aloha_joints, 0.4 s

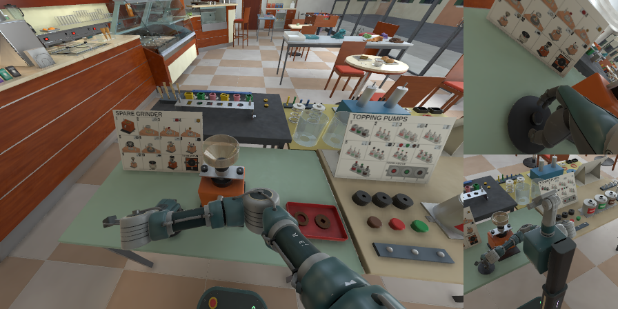R joints 55 -16 -98 91 21 -102 103, 346 274 36, -1 1 -100, 100 1 -1, 50, tips 15 14 124, 24 79 126, 6 80 125, -10 40 66, -21 39 60. Torso joints 694. Base. Head 6 46. Camera 133 8 637, 69 7 -72, 10 -99 0
[0.968, -0.274, -1.714, 1.581, 0.368, -1.778, 1.804, 0.52, 0.015, 0.014, 0.124, 0.024, 0.079, 0.126, 0.006, 0.080, 0.125, -0.010, 0.040, 0.066, -0.021, 0.039, 0.060, 0.694, 0.000, 0.000, 0.000, 0.100, 0.801]

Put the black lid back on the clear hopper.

[0.924, -0.269, -1.695, 1.570, 0.317, -1.777, 1.771, 0.53, 0.016, 0.014, 0.124, 0.024, 0.079, 0.126, 0.006, 0.080, 0.125, -0.010, 0.040, 0.066, -0.021, 0.039, 0.060, 0.694, 0.000, 0.000, 0.000, 0.100, 0.801]
